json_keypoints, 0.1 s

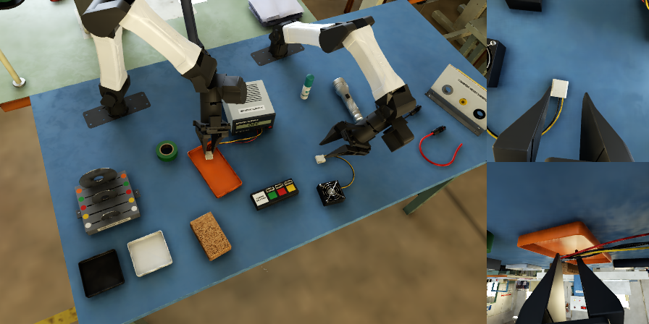R 339 -122 29, 62 -29 -73, 27 95 -15, 20. L 499 182 42, -16 -52 -84, -97 25 3, 42. Camera 837 -361 914, -41 30 -86, 49 87 7
{"right": {"points": [264.3, -87.0, 117.0, 333.1, -141.2, 32.5, 343.9, -103.2, 26.4]}, "left": {"points": [519.0, 244.1, 143.1, 469.7, 189.6, 43.4, 529.2, 174.3, 41.3]}}

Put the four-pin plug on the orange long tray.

{"right": {"points": [265.1, -86.5, 109.8, 334.6, -136.6, 24.4, 342.7, -108.1, 19.6]}, "left": {"points": [516.0, 258.4, 166.2, 469.7, 203.3, 65.4, 529.4, 188.4, 64.9]}}
